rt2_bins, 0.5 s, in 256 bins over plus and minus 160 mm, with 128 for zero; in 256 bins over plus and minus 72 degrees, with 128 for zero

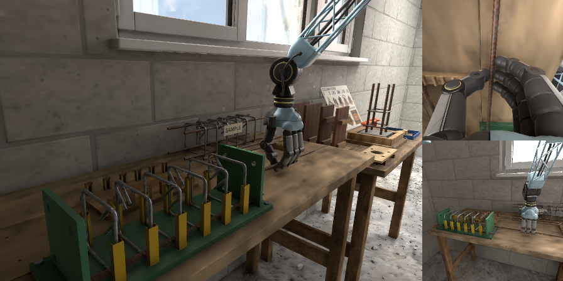R 478 -485 25, 0 0 -100, -99 13 0, 4, tips 0 -16 176, 30 12 178, 0 11 178, -30 10 178. Camera 132 344 318, 58 -78 -25, -80 -60 2

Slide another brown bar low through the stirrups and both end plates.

0 128 146 127 128 128 128 255 128 128 128 128 128 128 128 128 128 128 128 128
